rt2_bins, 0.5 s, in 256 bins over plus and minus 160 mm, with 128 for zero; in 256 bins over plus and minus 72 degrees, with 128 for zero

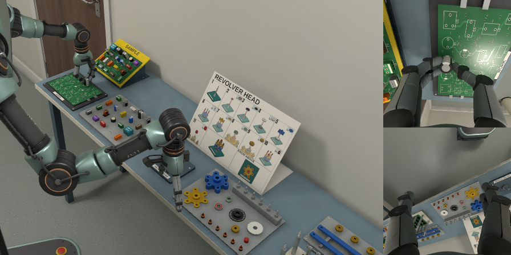R 509 -357 243, 0 0 -100, 0 100 0, 126, tips 0 -75 146, 12 74 147, -12 74 147. L 370 568 37, 2 1 -100, -90 -44 -2, 16, tips 0 17 145, 12 -16 147, -12 -16 147. Base. Camera 229 -1244 1245, 27 72 -64, 95 -30 6

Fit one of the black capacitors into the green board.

0 128 128 128 128 128 128 0 128 128 128 128 128 128 128 128 128 126 127 126 128 128 128 252 128 128 128 128 128 128 128 128 128 128 128 128
